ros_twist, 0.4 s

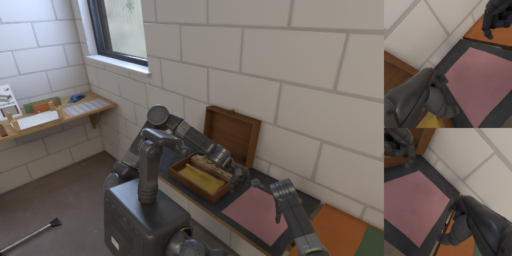R 477 -281 123, 0 0 -100, 99 16 0, 44, tips 15 6 125, 15 87 125, 6 44 74, -9 41 66, -21 39 60. L 489 -70 122, 0 0 -100, -97 25 0, 44, tips 15 -6 124, 15 -87 125, 6 -43 74, -10 -41 66, -21 -39 59. Base. Camera -236 -556 861, 60 65 -46, 72 -69 -3

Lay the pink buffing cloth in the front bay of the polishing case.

right_twist: {linear: {x: 0.120, y: 0.026, z: -0.117}, angular: {x: 0.00, y: 0.00, z: 0.08}}
right_gripper: {position: 0.044}
right_thumb: {thumb_x: 0.000, thumb_y: 0.000, thumb_z: 0.000}
right_index: {index_x: 0.000, index_y: 0.000, index_z: 0.000}
right_middle: {middle_x: 0.000, middle_y: 0.000, middle_z: 0.000}
right_ring: {ring_x: 0.000, ring_y: 0.000, ring_z: 0.000}
right_little: {little_x: 0.000, little_y: 0.000, little_z: 0.000}
left_twist: {linear: {x: 0.110, y: 0.028, z: -0.159}, angular: {x: 0.00, y: 0.00, z: 0.08}}
left_gripper: {position: 0.044}
left_thumb: {thumb_x: 0.000, thumb_y: 0.000, thumb_z: 0.000}
left_index: {index_x: 0.000, index_y: 0.000, index_z: 0.000}
left_middle: {middle_x: 0.000, middle_y: 0.000, middle_z: 0.000}
left_ring: {ring_x: 0.000, ring_y: 0.000, ring_z: 0.000}
left_little: {little_x: 0.000, little_y: 0.000, little_z: 0.000}
cmd_vel: {linear: {x: 0.000, y: 0.000}, angular: {z: 0.000}}
